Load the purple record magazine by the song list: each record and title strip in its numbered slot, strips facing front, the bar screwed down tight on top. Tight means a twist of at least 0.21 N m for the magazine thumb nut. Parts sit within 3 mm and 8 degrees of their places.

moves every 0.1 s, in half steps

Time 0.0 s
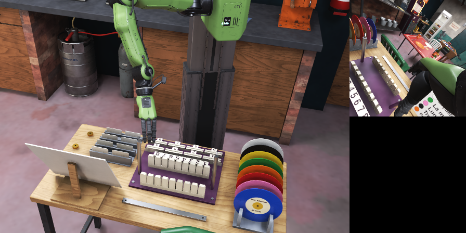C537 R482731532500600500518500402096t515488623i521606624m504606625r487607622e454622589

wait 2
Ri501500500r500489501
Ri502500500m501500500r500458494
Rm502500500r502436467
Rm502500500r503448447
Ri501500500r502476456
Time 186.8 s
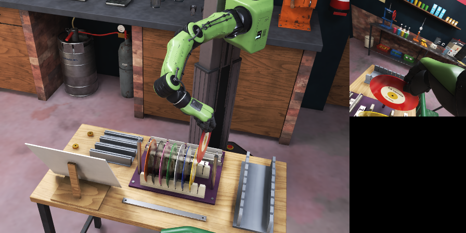C537 R532710509518597513593487466000t515542624i523554625m506554625r490542556e516654576

R509602513487484505500
R509588513487488505500
R506570510488492503500
R504552506490496502500
R503532504495498502500
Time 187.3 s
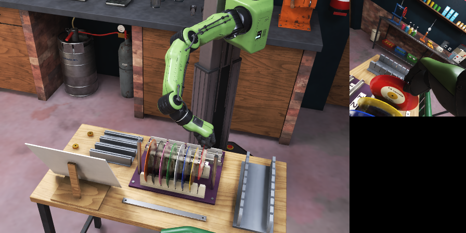C537 R533730512515599504596487476000t515542624i523554625m506554625r490542556e512659578

Ri498491496r500501499
R500502500
R500500500500500500500
hold
R501504503
R498514508498496499500
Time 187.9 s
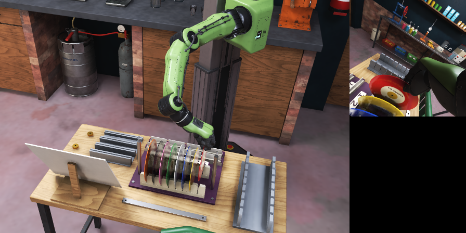C537 R533732512514599503596487476000t515542624i523554625m506554625r490543555e512660578

R499522511496496500500
R501528507496498500500
R502532505493500501500
R502534505493500501500
R501536507493502501500
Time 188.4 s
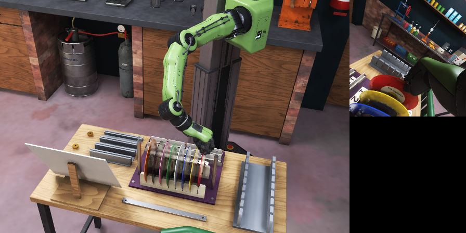C537 R533740514514599498597486479000t515542624i523554625m506554625r490543555e510663580

R501540507493504501500
R502536505495506502500
R501528503497510501500
R500518500500510500500
hold
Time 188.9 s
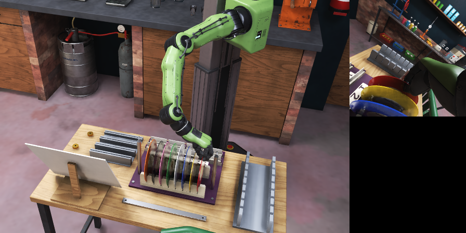C537 R533748515512599494595486473000t515542624i523553625m506554625r490543555e507666582

hold
Rt502512496i499494498m500494497
Rt501504499i500498499m500498499
Rt500499500i500501500m500501500
Rt500498500i500502500m500502500
Rt500497500i500503500m500503500
Rt500496500i500504500m500504500
Rt500494500i500505500m500505500r500498504
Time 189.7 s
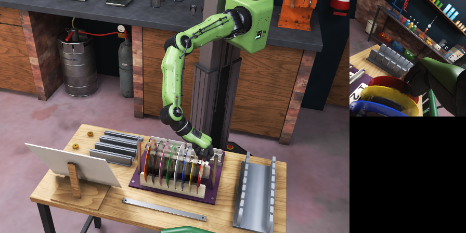C537 R533748515512599494595486472004t515538624i523557625m506558625r490543555e507666582

Rm500503500r500499505
Rr500500507
Rr500499506
Rt501499500r500499505
Rr500498503
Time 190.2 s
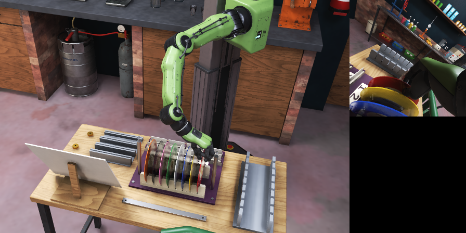C537 R533748515512599494595486472011t515534624i523560625m506560625r490541563e507666582

Rt501498500r500499502
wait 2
R500496500
R500482500e500484500
R500466500t500498501e500466500
R501458503t499500500e500458500
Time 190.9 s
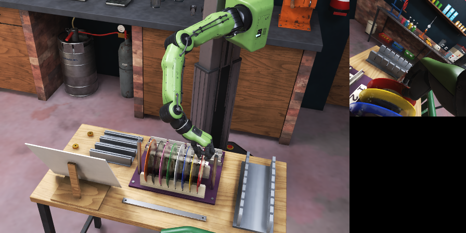C537 R533746514513599494595486472013t516533624i523560625m506560625r490540566e507662582

R501464503e500464500
R501480503t500501500e500478500
hold
hold
hold
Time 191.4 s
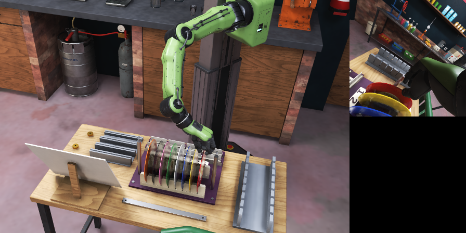C537 R533740515512599494595486472013t515533625i523560625m506560625r490540566e507657582

hold
R502498496
R507494486496506498500
R515490474492514498500
R530486463486520496500
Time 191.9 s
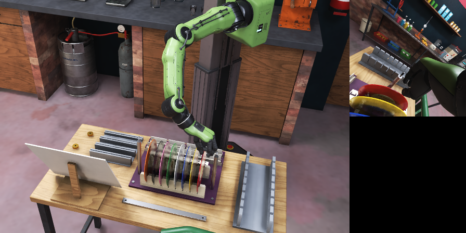C537 R536738511513599489593484467013t515533625i523560625m506560625r490540566e507657582

R548486459484526492500
R572494463482530491500
R592504477481534489500
R603516502481534489500
R605526531481534489500
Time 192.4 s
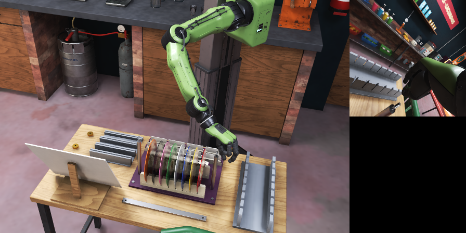C537 R558739505515594470578470445013t515533625i523560625m506560625r490540566e503660585

R599530558484534488500
R591528578486534487500
R585524591492532489500
R578518596494532493500
R572514600500530496500
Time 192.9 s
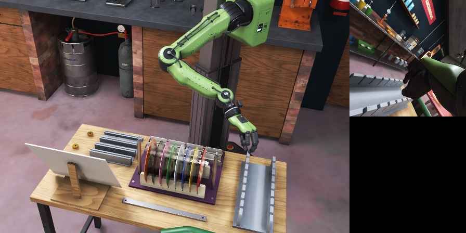C537 R581745527512590457554458427013t515533625i523560625m506560625r490540566e498690600

R570510599508528497500
R571506602517526497500
R573502603525524498500
R570500601532518502500
R569496597539514501500
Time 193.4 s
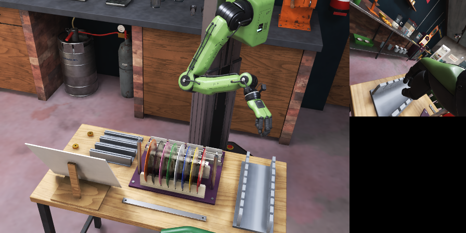C537 R599746555505597475537475410013t515533625i523560625m506560625r490540566e524731621

R563494587540510499500
R554494574538504500500
R542494557532502502500
R531494543526502501500
R519498525516502499500
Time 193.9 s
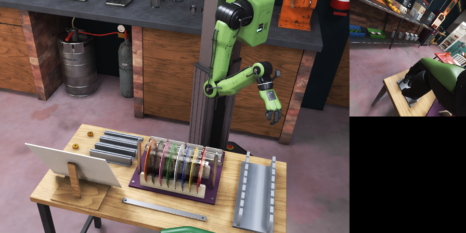C537 R610744572505600502533500406013t515533625i523560625m506560625r490540566e555742628

hold
R501502503502500501500
hold
R500500500
B500500504
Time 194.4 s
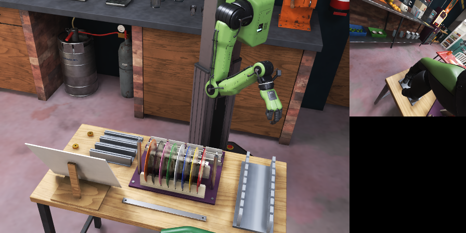C537 R611744573505600505533503406013t515533625i523560625m506560625r490540566e557743629

B500500512
B499500522
B499500532
R502500501 B498500540
B498500549
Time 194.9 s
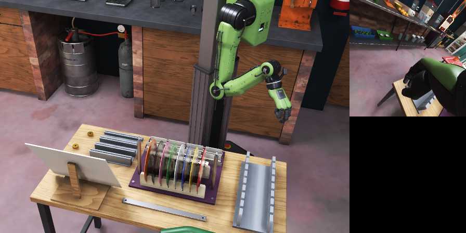C537 R623744577504600505543503410013t515533625i523560625m506560625r490540566e562743627

B498500556
B498500563
R503500499 B498500569
B498500573
B498500577
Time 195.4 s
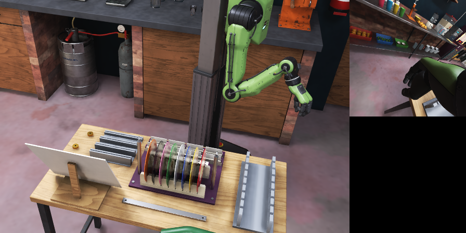C537 R649744591503600506565503424013t515533625i523560625m506560625r490540566e576743624

B497500580
B497500581
B497500581
B498500580
B498500577
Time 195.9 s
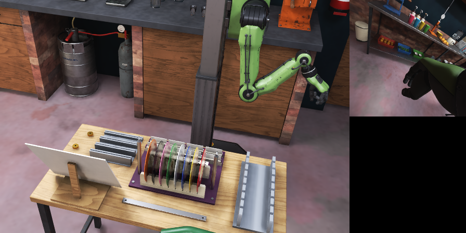C537 R673744616501600507585503447013t515533625i523560625m506560625r490540566e594743625

B498499573
B498499568
B498500563
B498500556
B498500548
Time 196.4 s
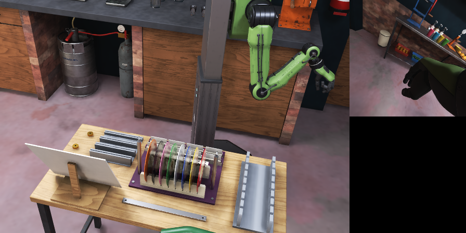C537 R687744640499600507595503468013t515533625i523560625m506560625r490540566e608743630

B499500540
B499500532
B499500522
R498500499 B500500512
B498500503
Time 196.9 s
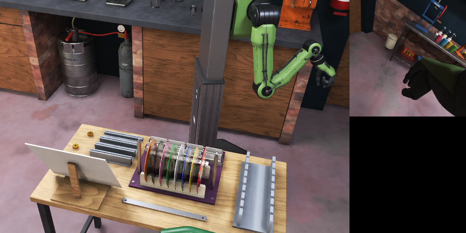C537 R690744649499600506597503477013t515533625i523560625m506560625r490540566e614742633

B492500499
B482500496
B471500493
B461500491
B453500490
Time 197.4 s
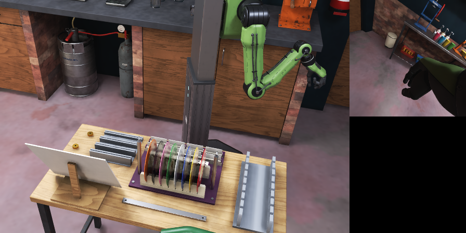C537 R675744646499600506597503475013t515533625i523560625m506560625r490540566e601742632

B446500489
B440501487
B436501487
B433501489
B432501489
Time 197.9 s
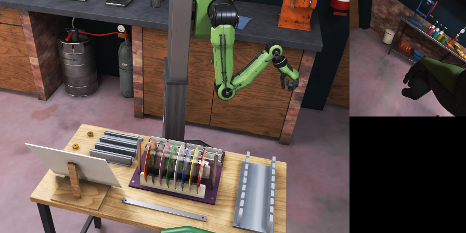C537 R639744638499600506596503471013t515533625i523560625m506560625r490540566e566743627

B433501489
B435501490
B439501490
B445500491
B453500493
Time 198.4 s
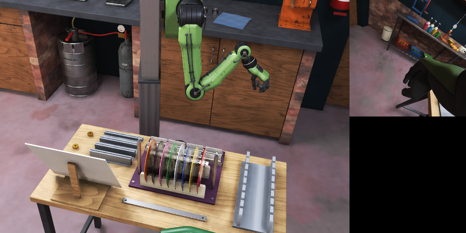C537 R604744633500600507595502468013t515533625i523560625m506560625r490540566e530743625

B461500493
B470500493
B479500496
B490500498
B498500497
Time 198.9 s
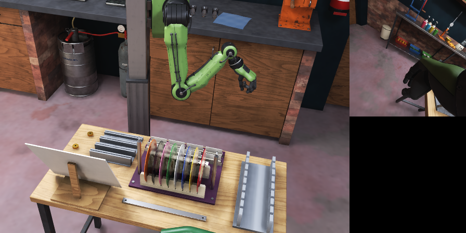C537 R591743631500600506594502466013t515533625i523560625m506560625r490540566e514743624

B502500491
B503500481
B504500470
R496498498 B505500460
B506500452
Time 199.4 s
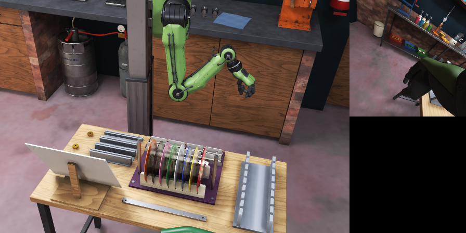C537 R588744620500600506590503456013t515533625i523560625m506560625r490540566e511742621

B507500444
B508500437
R498500499 B508500431
B508500426
B509499422
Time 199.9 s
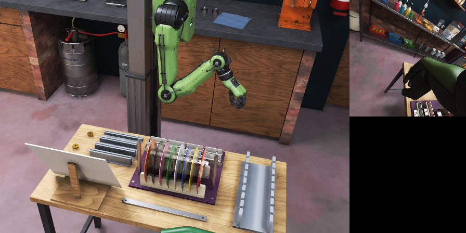C537 R573744596502600506576503435013t515533625i523560625m506560625r490540566e499742617

B510499420
B510499419
B510499419
B509499421
B509499424
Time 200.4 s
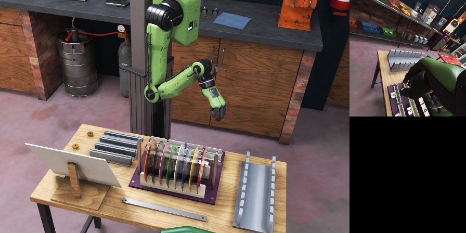C537 R551744575503600505555503417013t515533625i523560625m506560625r490540566e485742616

B509499428
B508499432
B507500439
B506500446
B506500453
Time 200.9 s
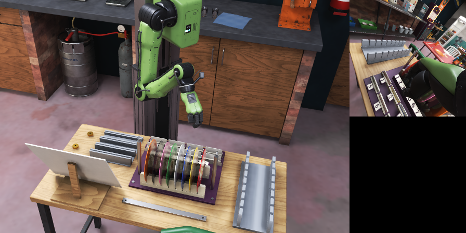C537 R528744563505600504533503406013t515533625i523560625m506560625r490540566e473742618

B505500461
B503500471
R502500501 B502500481
B501500491
hold
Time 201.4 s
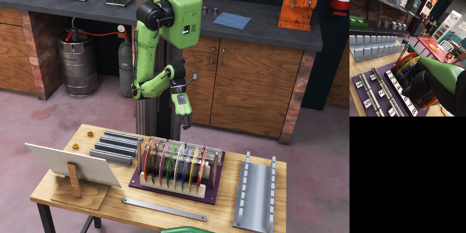C537 R517744559505600504524503403013t515533625i523560625m506560625r490540566e468743620

hold
R503498484499502502500 B500500500
R505494465501504503500
R508490444501508503500
R509488429502510505500
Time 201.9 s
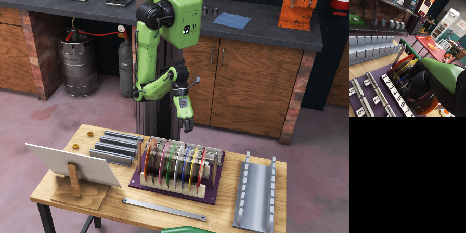C537 R519742550503600504520504402013t515533625i523560625m506560625r490540566e471741613

R508486413503512508500
R506486399503514508500
R503488386503514508500
R498490377503516508500
R488496375504516506500
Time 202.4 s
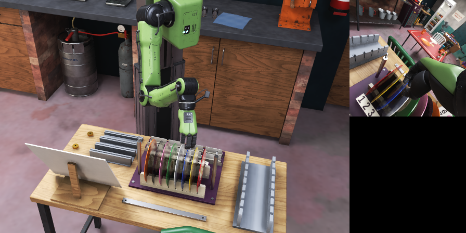C537 R520739521497600509506509401013t515533625i523560625m506560625r490540566e479731591

R476504376506516507500
R467520383506516507500
R458536387505518504500
R449556401505518503500
R446572417506518501500
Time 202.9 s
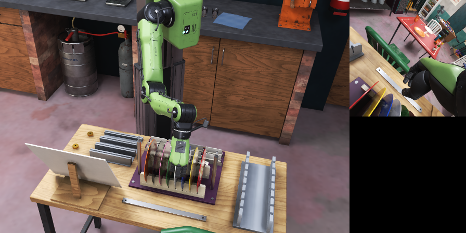C537 R511747494494598517491516402013t515533625i523560625m506560625r490540566e483716573

R446580437503518499500
R449582454501518498500
R454576467501514498500
R459564479501512498500
R468550487499510497500
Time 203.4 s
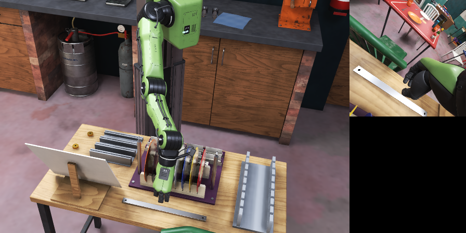C537 R499767482499598521477521405013t515533625i523560625m506560625r490540566e484707566

R479536492499508497500
R488520497
hold
hold
hold
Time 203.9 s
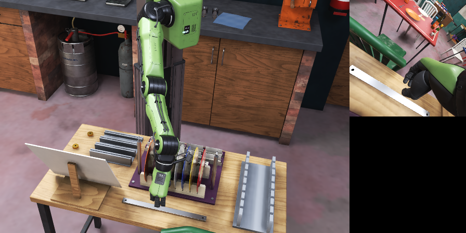C537 R496772481501598521474521406013t515533625i523560625m506560625r490540566e484705564

hold
hold
R499500502
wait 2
R500500500
hold
Rt499494500i498497500m499495500
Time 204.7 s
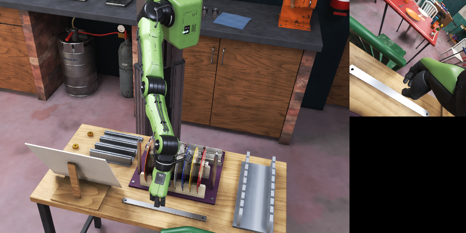C537 R496772481501598521474520406013t515533625i523560625m506560625r490540566e484705565

Rt498488501i498493498m499493497
Rt498486501m499493497
R500500500t498486500i499493497m499493496
Rt498486500i499493497m500493496
Rt498486499i499494497m500494496
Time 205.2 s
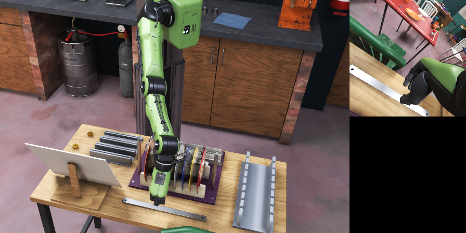C537 R496772481501598521474520406020t512515625i521551622m504550621r490540566e484705565

Rt499488499i500494498
hold
hold
Rt500499500
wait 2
R500504500
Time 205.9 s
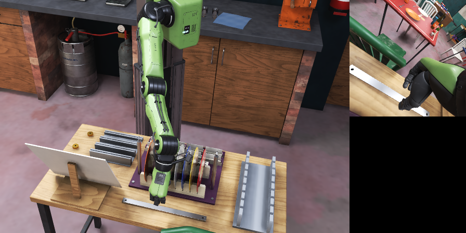C537 R496772481501598521474520406027t511504624i521545620m505547618r490540566e484705565

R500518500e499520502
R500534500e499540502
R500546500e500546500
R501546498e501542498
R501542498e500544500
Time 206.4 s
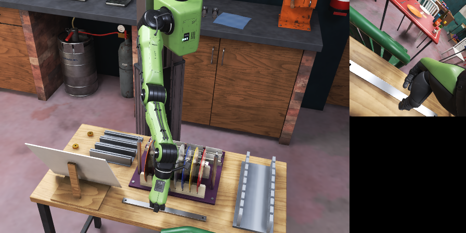C537 R496781481501598521474521406027t511504624i521545620m505547618r490540566e484714564

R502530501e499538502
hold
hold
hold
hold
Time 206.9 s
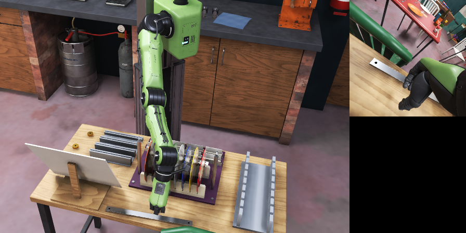C537 R496785481501598521474520406027t511504624i521545620m505547618r490540566e484718565

hold
hold
R500496500
R500484500e500484500
R500470500e500468500
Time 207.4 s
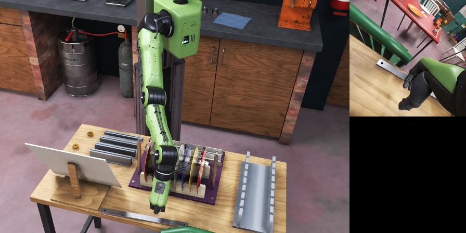C537 R496783481501598521474521406027t511504624i521545620m505547618r490540566e484717565

R500456500e499462502
R499450502e496464503
R499450502e496462503
R500454500e499458502
R500458500e500458500
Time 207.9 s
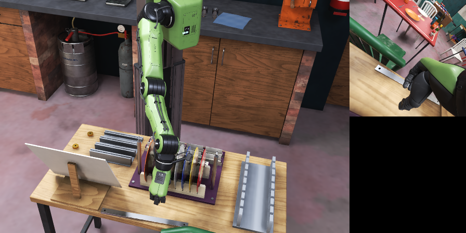C537 R496770481500598521474520406027t511504624i521545620m505547618r490540566e483707565

R500460500e500458500
R500458500e500458500
R500460500e500460500
R500460500e499462502
R499464502e500462500
